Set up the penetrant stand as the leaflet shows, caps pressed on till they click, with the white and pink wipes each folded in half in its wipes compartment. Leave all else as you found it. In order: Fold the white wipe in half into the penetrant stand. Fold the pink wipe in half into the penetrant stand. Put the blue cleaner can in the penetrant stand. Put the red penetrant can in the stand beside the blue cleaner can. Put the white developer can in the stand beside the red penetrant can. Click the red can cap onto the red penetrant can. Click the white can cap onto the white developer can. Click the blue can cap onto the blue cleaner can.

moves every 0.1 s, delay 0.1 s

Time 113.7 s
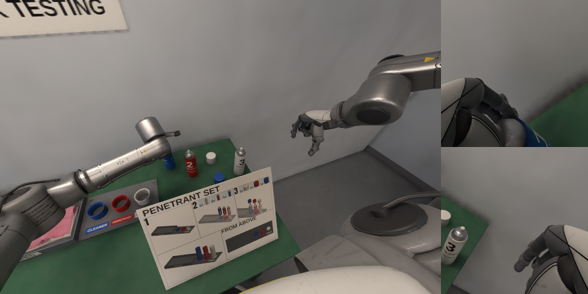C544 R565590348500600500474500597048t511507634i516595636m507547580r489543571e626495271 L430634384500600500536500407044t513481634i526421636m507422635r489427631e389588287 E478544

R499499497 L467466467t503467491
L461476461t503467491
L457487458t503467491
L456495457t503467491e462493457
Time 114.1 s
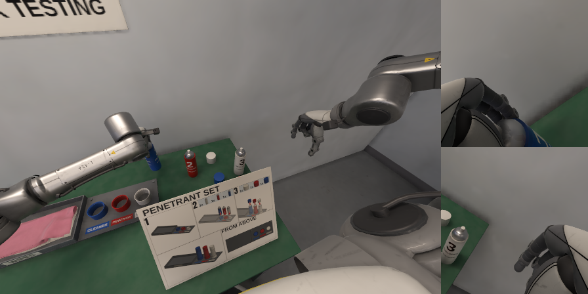C544 R565590348500600500474500597048t511507634i516595636m507547580r489543571e626495271 L416622371500600501537501407044t513481634i526421636m507422636r489428631e374583277 E478544

L456498456t503467491
L456498456t503467491
L456499456t503467491
L456500456t503467491
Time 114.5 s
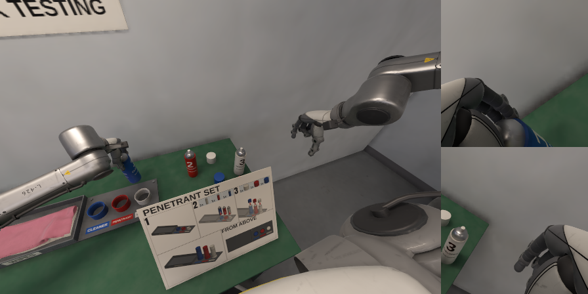C544 R565590348500600500474500597048t511507634i516595636m507547580r489543571e626495271 L398622353499600501536501407044t513481634i526421636m507422636r489428631e359580257 E478544

L459500458t503467491e477484449
L463499462t503467491e482482454
L471499471t503467491e488485465
L481499481t503467491
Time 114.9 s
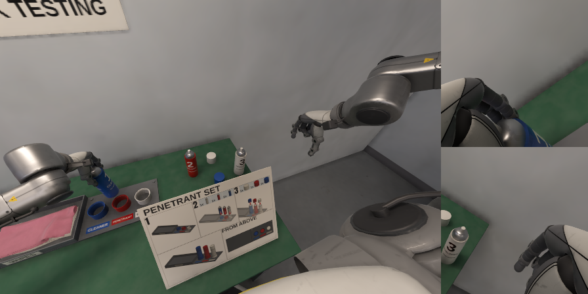C544 R565590348500600500474500597048t511507634i516595636m507547580r489543571e626495272 L381622336499600501536501407044t513481634i526421636m507422636r489428631e349575235 E478544

L491500490t503467491
Lt503467491
Lt503467491
Lt503467491i497521494
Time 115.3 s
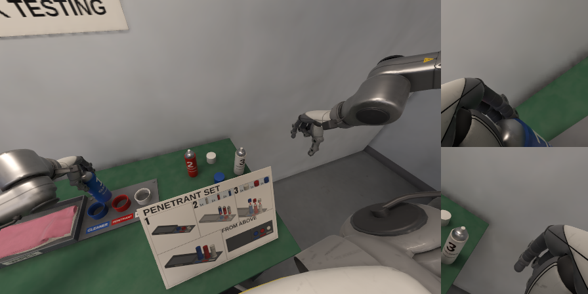C544 R565590348500600500474500597048t511507634i516595636m507547580r489543571e626495272 L378622333500600500536500407044t513481634i526421636m507422636r489428631e347572228 E478544

L500498499t503467491
Lt503467491m500512496
Lt503467491
L501498500t503467491
Lt503467491
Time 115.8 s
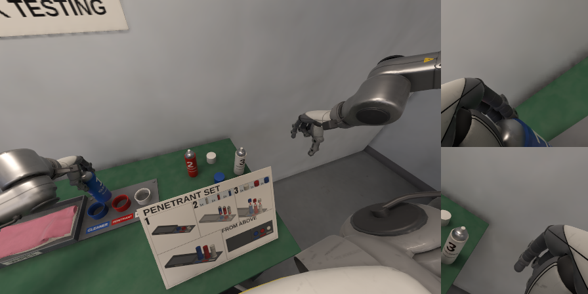C544 R565590348500600500474500597048t511507634i516595636m507547580r489543571e626495272 L378622333500600500537500407044t513481634i525421636m507422636r489428631e347572229 E478544

Lt503467491
Lt502467491
Lt502467491
L496499494t502467491
L488499486t502467491
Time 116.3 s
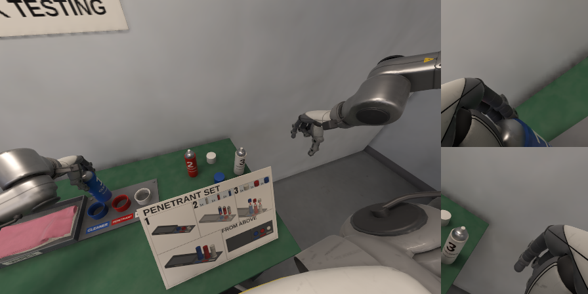C544 R565590348500600500474500597048t511507634i516595636m507547580r489543571e626495272 L378622333500600500536500407044t513481634i525421636m507422636r489428631e347572229 E478544

L483499480t502467491
L482500479t502467491
L485504483t502467491
L491507490t502467491
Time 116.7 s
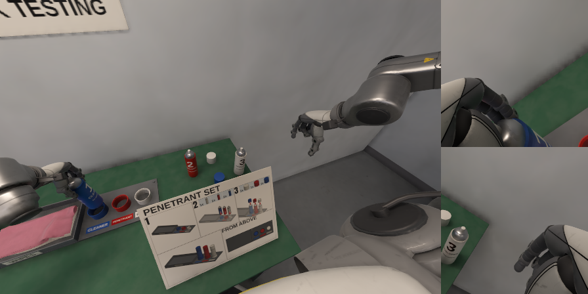C544 R565590348500600500474500597048t511507634i516595636m507547580r489543571e626495272 L371623326499600500536500407044t513482634i525421636m507422636r489428631e345568220 E478544

L496509496t502467491
L499511499t502467491
L501512499t502467491
L501511498t502467491
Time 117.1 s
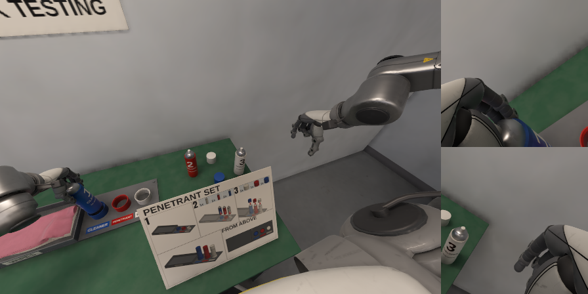C544 R565590348500600500474500597048t511507634i516595636m507547580r489543571e626495272 L369628324500600500537500407044t513481634i525421636m507422636r489428631e345569217 E478544

L500511498t502467491
L500514499t502467491
L500516499t502467491
L501516499t502467491
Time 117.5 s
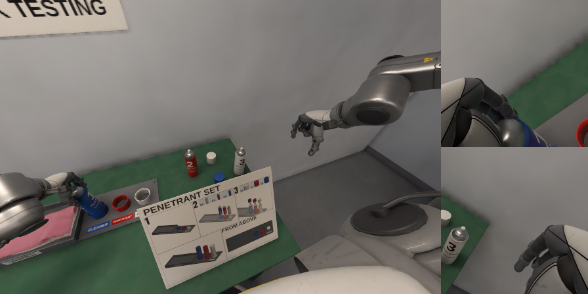C544 R565590348500600500474500597048t511507634i516595636m507547580r489543571e626495272 L369634324500600500536500407044t513482634i525421636m507422636r489428631e346573217 E478544

L501512499t501483497i499511498m500506498
Lt500500499i500501500m500501500
Lt500501500i500499500m500499500r500499500
L500499499
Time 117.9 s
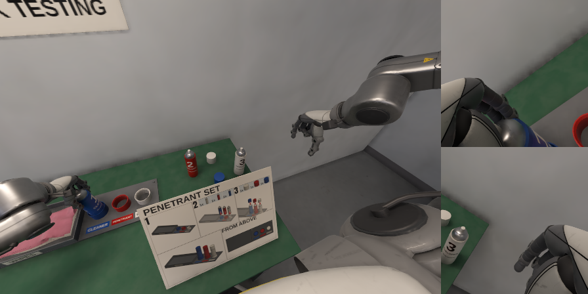C544 R565590348500600500474500597048t511507634i516595636m507547580r489543571e626495272 L369638324500600500536500407046t513483634i525420636m507421636r489428631e347577217 E478544

Lt500500501i500499500m500499500r500498500
Lm500499500r500498500
Lt499504500i500495500m500495500r500494500
Lt499506499i499491499m500491499r500488500
Lt499507499i499489499m500489499r500487500
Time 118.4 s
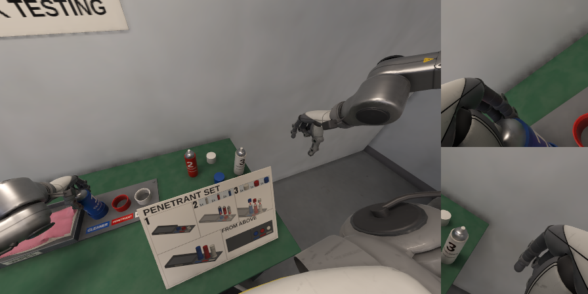C544 R565590348500600500474500597048t511507634i516595636m507547580r489543571e626495272 L369638324500600500536500407052t513486634i525416636m507417636r489423631e347577217 E478544

Lt499507500i500490500m500489500r500486500
Li500494500r500489500
Lr500492500
L500496499
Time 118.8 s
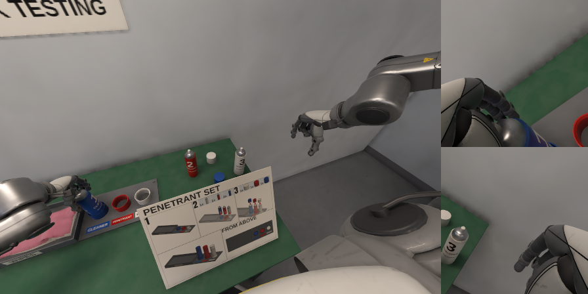C544 R565590348500600500474500597048t511507634i516595636m507547580r489543571e626495272 L369638324500600500536500407072t511494634i525405636m507405636r489407632e347577217 E478544

L501487499t500499500e497489502
L501475499
L500462498
L503455500
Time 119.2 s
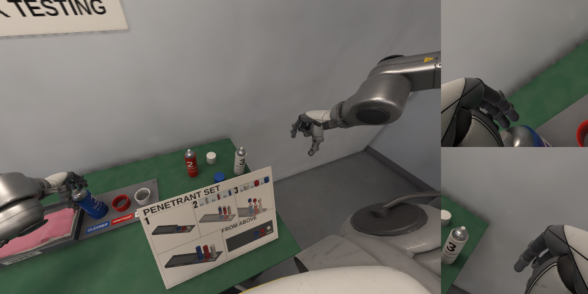C544 R565590348500600500474500597048t511507634i516595636m507547580r489543571e626495272 L369631324500600500537500407072t511493634i525405635m507405636r489404631e346572217 E478544

L516459507500502499500
L530470515500505499500
L543483522499507500500
L551492526499509501500
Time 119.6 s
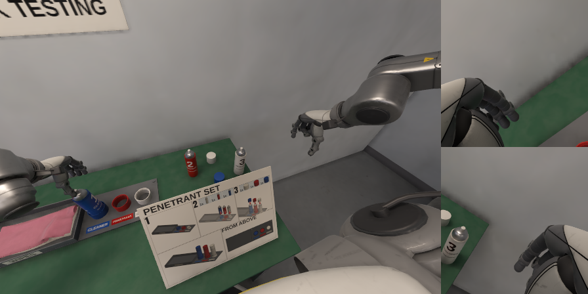C544 R565590348500600500474500597048t511507634i516595636m507547580r489543571e626495272 L377616329500600501532500405072t511493634i525405635m507405636r489404631e345566223 E478544

L555496528500509500500e513515550
L555497528501509500500e516513550
L555497527501509500500
L554497526500509500500
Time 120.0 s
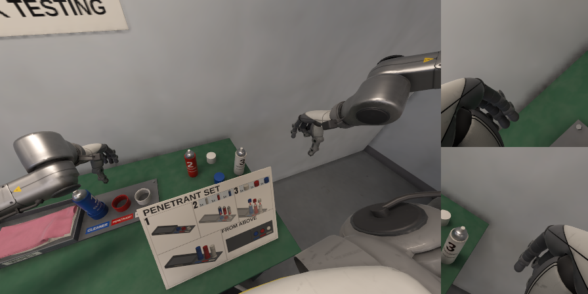C544 R565590348500600500474500597048t511507634i516595636m507547580r489543571e626495272 L401614341499600500519500402072t511493634i525405635m507405636r489404631e350572242 E478544

L554497527500509499500
L555498528500509499500
L554497527501509500500e530504545
L554497526501509500500e532502543
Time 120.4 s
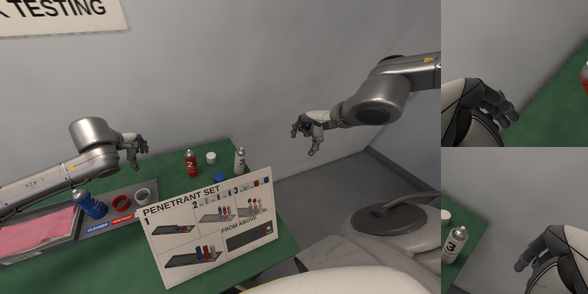C544 R565590348500600500474500597048t511507634i516595636m507547580r489543571e626495272 L425614353500600499506499400072t511493634i525405635m507405636r489404631e361577264 E478544

L554497526501509499500e534501541
L553497526501509499500e536500539
L550496525501508500500e536498535
L544497522501507500500
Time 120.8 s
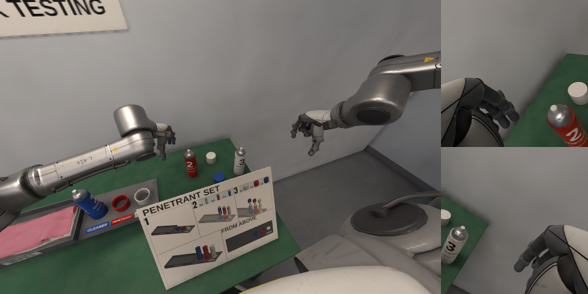C544 R565590348500600500474500597048t511507634i516595636m507547580r489543571e626495271 L448613365500600499493499400072t511493634i525405635m507405636r489404631e375576282 E478544

L533497517501506499500
L521498511501504499500
L509499504
hold
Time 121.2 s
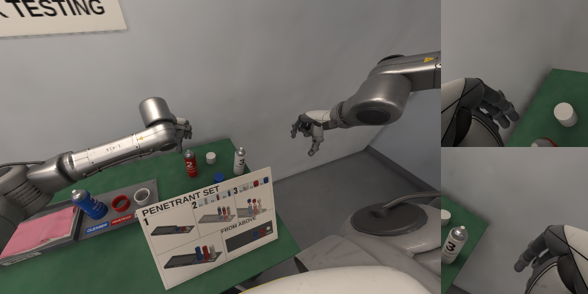C544 R565590348500600500474500597048t511507634i516595636m507547580r489543571e625495271 L461612372500600499485499401072t511493634i525405635m507405636r489404631e387575292 E478544

hold
hold
hold
L499501499
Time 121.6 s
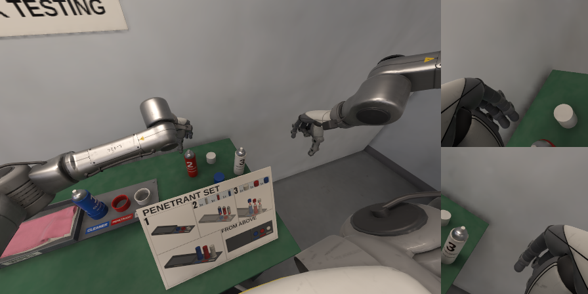C544 R565590348500600500474500597048t511507634i516595636m507547580r489543571e626495271 L461612372500600500485500401072t511493634i525405635m507405636r489404631e388576292 E478544

L499511503
L500522506
L501531506
L500536506
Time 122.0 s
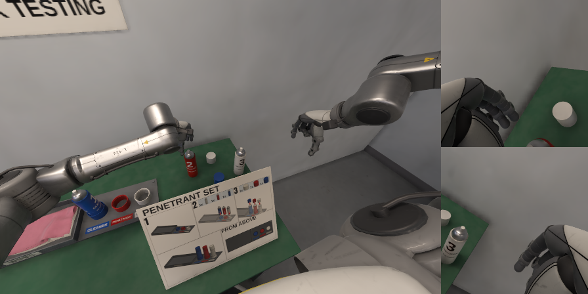C544 R565590348500600500474500597048t511507634i516595636m507547580r489543571e625495271 L461619374500600500485499401072t511493634i525405635m507405636r489404631e389578292 E478544

L499537503e507519496
L500535500t500499500i500502500m500502500r500501500e505517495
L500530498t501496500i500505500m500505500r500505500
L499523498i500505500
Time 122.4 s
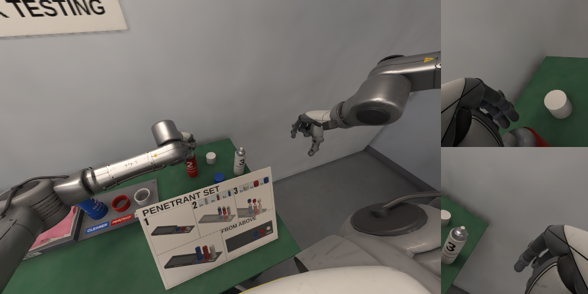C544 R565590348500600500474500597048t511507634i516595636m507547580r489543571e625495271 L461635376500600499485499401071t511493634i525406635m507406636r489404631e392586290 E478544

L499514498t501496500i500504500m500504500r500505500
Lt500497500
Lt500490499i500506500m500503499
Lt499500500i500501500m500501500
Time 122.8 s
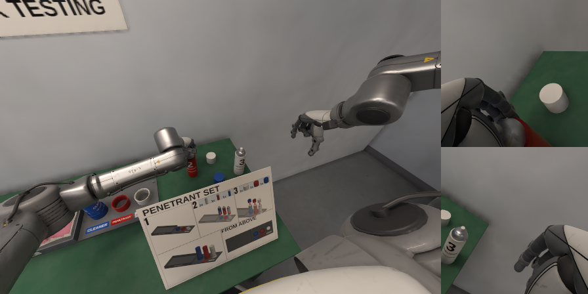C544 R565590348500600500474500597048t511507634i516595636m507547580r489543571e625495271 L461640376500600500485500401062t512488634i525410635m507410636r489410631e393590289 E478544

Lt500501500i500501500m500502500r500502500
L499499499t500500501i500502500m500504500r500505500
L499500499t501496500i500505500m500505500
Lm500505500r500505500
Lt501496500i500505500m500505500r500505500
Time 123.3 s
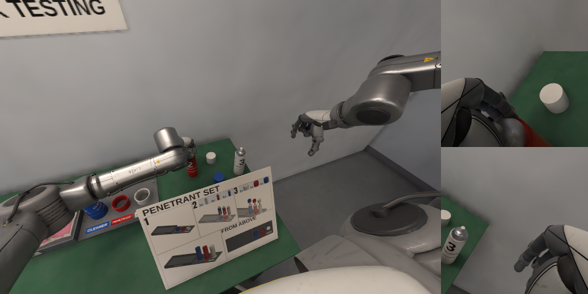C544 R565590348500600500474500597048t511507634i516595636m507547580r489543571e625495271 L461640376500600500485500401056t513486634i525414635m507414635r489413632e393590289 E478544

Lt501496500i500505500m500505500r500505500
Lt500501500i500505500m500505500r500505500
Li500499500m500502500r500506500
Lt501487498i500506499m500503499
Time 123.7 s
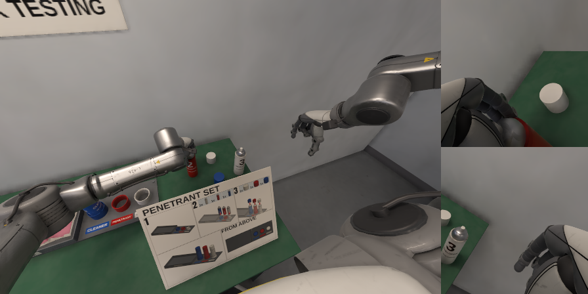C544 R565590348500600500474500597048t511507634i516595636m507547580r489543571e625495271 L461640376500600500485500401047t513483634i525419636m507420636r489420632e393590289 E478544

Lt502473494i499512497m500505498
Lt503464491i499519496m500508497
Lt503467491m500509497
L500497499t503468491i498521495m499512497r500502500
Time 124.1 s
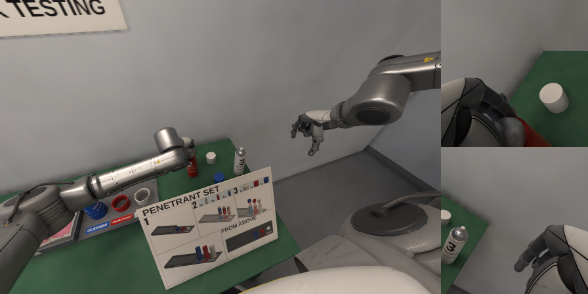C544 R565590348500600500474500597048t511507634i516595636m507547580r489543571e626495271 L461640376500600500485500401044t514480634i525419635m507420635r489424632e393591289 E478544

L499489498t503468491
L497478497t503469491
L488467491t503468491
L476462484t503468491
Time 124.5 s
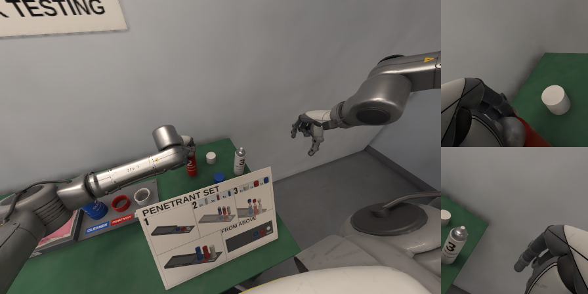C544 R565590348500600500474500597048t511507634i516595636m507547580r489543571e625495271 L461636375500600500485500401044t514479634i526419635m506420635r489426632e392589289 E478544

L464467477t503468491e465480483
L456476472t503468491e460482475
L451486470t502468491m501511497
L450494469t502468491
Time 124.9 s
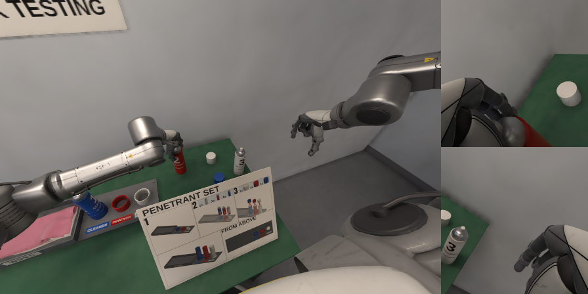C544 R565590348500600500474500597048t511507634i516595636m507547580r489543571e625495271 L447623367500600501485501401044t514479634i526419635m506420635r489426632e377581281 E478544

L449497469t502468491
L449499468t502468491
L449499468t502468491e468487455
L450499468t502468491e471485454
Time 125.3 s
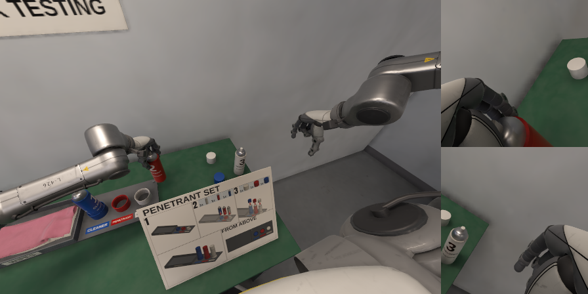C544 R565590348500600500474500597048t511507634i516595636m507547580r489543571e626495271 L426622354500600501485501401044t514479634i526419635m507420635r489426632e361579263 E478544

L452499470t502468491e475484455
L458500473t502468491e480484460
L468500479t502468491
L478499486t502468491
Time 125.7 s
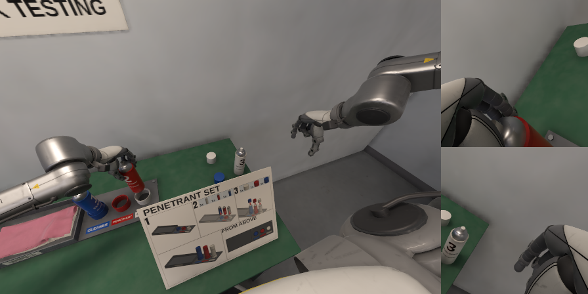C544 R565590348500600500474500597048t511507634i516595636m507547580r489543571e626495272 L406622342500600501485501401044t514479634i526419635m507420636r489426632e351572244 E478544

L490498493t502468491
Lt502468491
Lt502468491
Lt502468492
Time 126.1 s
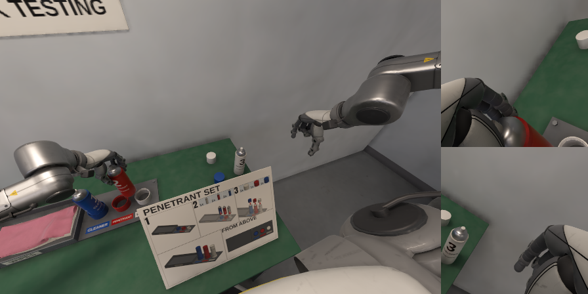C544 R565590348500600500474500597048t511507634i516595636m507547580r489543571e626495272 L401622339500600500485500401044t514479634i526419635m507420636r489426632e348570239 E478544

L498499498t502468492i497522495
L490499492t502468491
L481499487t502468491
L477501484t502468491
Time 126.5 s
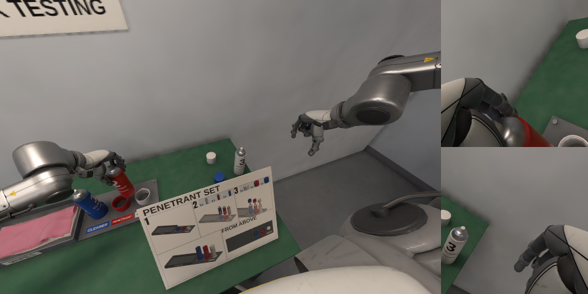C544 R565590348500600500474500597048t511507634i516595636m507547580r489543571e626495271 L399622338500600500485500401044t514479634i525419636m507420636r489426632e348569237 E478544

L478502485t502468491
L485505490t502468491
L493508495t502468491
L498511498t502468491
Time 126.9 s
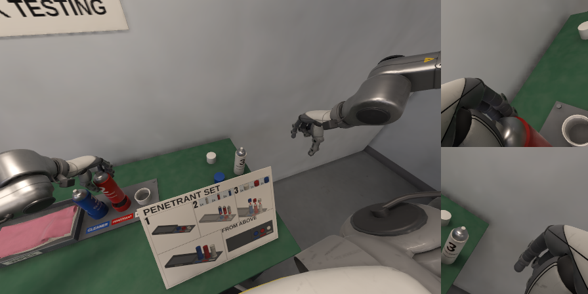C544 R565590348500600500474500597048t511507634i516595636m507547580r489543571e626495272 L390624333500600500485500401044t514479634i525419636m507420636r489426632e346566229 E478544

L500512499t502468491
L500511499t502468491
L500511498t502468491
L500513498t502468491
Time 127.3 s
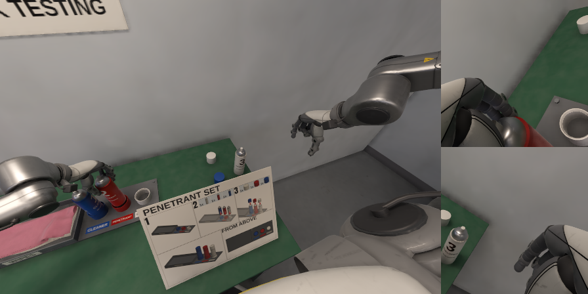C544 R565590348500600500474500597048t511507634i516595636m507547580r489543571e626495272 L390629332500600500485500401044t514479634i525419636m507420636r489426632e346569228 E478544

L501515499t502468491
L501516499t502468491
L500515499t501476494i498516496m500509497
L500508499t500492499i499506499m500503499
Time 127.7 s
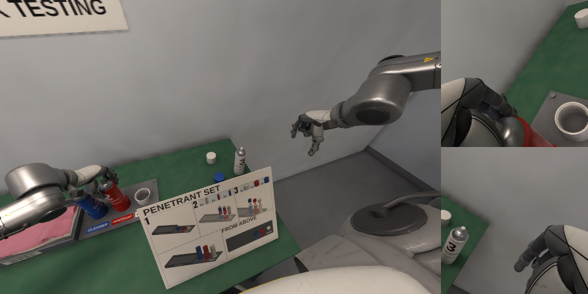C544 R565590348500600500474500597048t511507634i516595636m507547580r489543571e626495272 L390636332500600500485500401044t514479634i525419636m507420636r489426632e347574228 E478544

Lt500501500i500499500m500499500
Lr500499500
Li500499500m500499500r500498500
Lt500500499i500499500m500499500
Lt500502500i500497500m500497500r500496500
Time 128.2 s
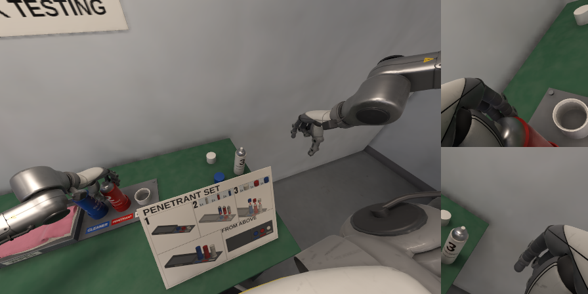C544 R565590348500600500474500597048t511507634i516595636m507547580r489543571e626495272 L390638332500600500485500401048t513482634i526417636m507418635r489425632e347575228 E478544

Lt499506500i500493500m500493500r500492500
Lt499509500i500491500m500491500r500487500
Lt499509500i499490500m500490500r500486500
Lt499507500i499493500m500492500r500487500
Li500497500
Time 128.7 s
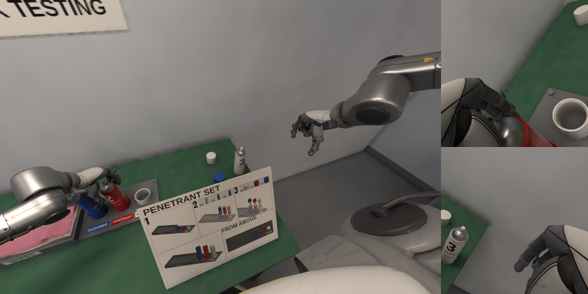C544 R565590348500600500474500597048t511507634i516595636m507547580r489543571e626495272 L390638332500600500485500401065t512490634i525408636m507409636r489412632e347575228 E478544

Lm500498500
L500492499i500501500
L500482499
L500470499t500499500
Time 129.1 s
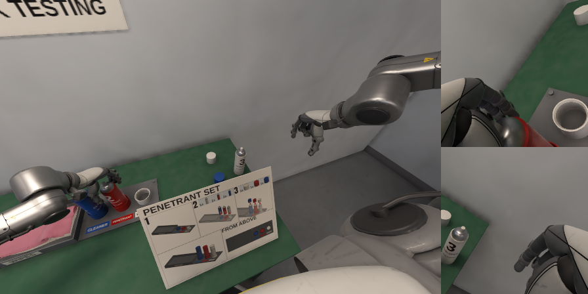C544 R565590348500600500474500597048t511507634i516595636m507547580r489543571e626495272 L390637332500600500485500401073t511494634i525405636m507405636r489404632e347575228 E478544

L501460499
L508457501500502500500e496472507
L519461505500504500500
L533473511500508500500
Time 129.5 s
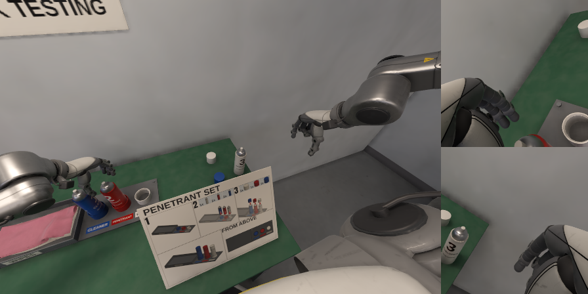C544 R565590348500600500474500597048t511507634i516595636m507547580r489543571e626495272 L391622333500600500484500401072t511493634i525405636m507405636r489404632e346565229 E478544

L546487516500511500500
L554496518499513500500
L556498518500513500500
L556497518500513499500
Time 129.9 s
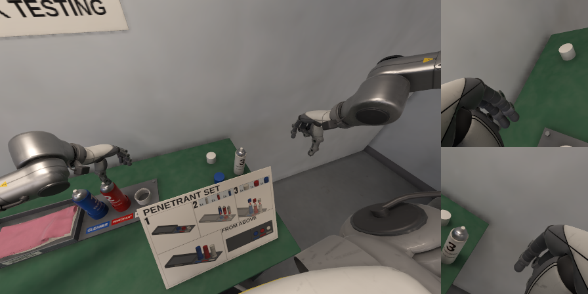C544 R565590348500600500474500597048t511507634i516595636m507547580r489543571e626495272 L409615339499600500470500405072t511493634i525405636m507405636r489404632e349566243 E478544

L555497518500513499500
L555498518501513500500e524504545
L555498517501513500500
L555497518500513500500
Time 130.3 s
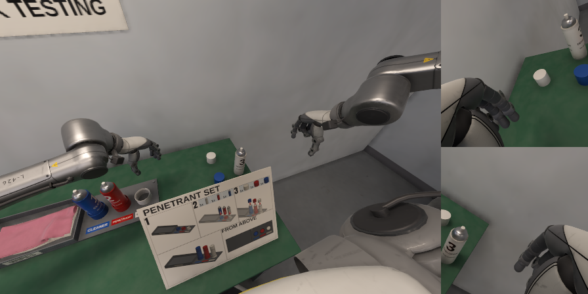C544 R565590348500600500474500597048t511507634i516595636m507547580r489543571e626495272 L433615347500600500452500412072t511493634i525405636m507405636r489404632e358569263 E478544

L555497518500513499500
L554497518501513499500
L554497517501513499500
L554497517501513500500
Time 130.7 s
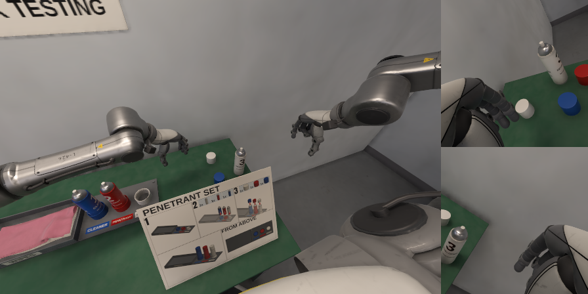C544 R565590348500600500474500597048t511507634i516595636m507547580r489543571e626495272 L457614356500600499435499424072t511493634i525405636m507405636r489404632e372570281 E478544

L554497517501513500500
L554497518501512499500
L554497518501512499500
L554497518501513499500
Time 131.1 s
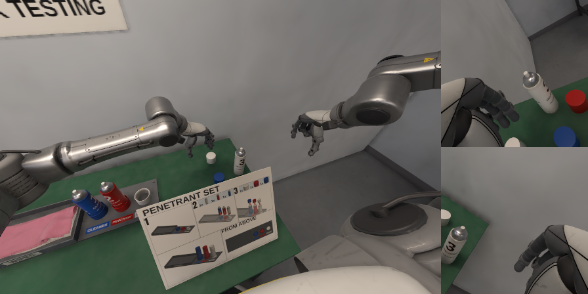C544 R565590348500600500474500597048t511507634i516595636m507547580r489543571e625495271 L481614364499600499422499438072t511493634i525405636m507405636r489404632e390568296 E478544

L555497518501513499500
L552497517501512499500e555492521
L548497516501511499500e555492517
L538497513502509499500e545493511
